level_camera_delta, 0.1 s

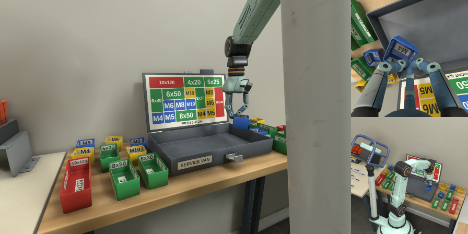R 228 148 656, 2 100 -1, -93 2 37, 0, tips 0 -9 146, 6 5 145, -5 4 146. Base. Camera 268, 0 23 97, 100 0 0

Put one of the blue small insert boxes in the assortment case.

R451499464499519500518t500521487i478486483m523485480 B500500500
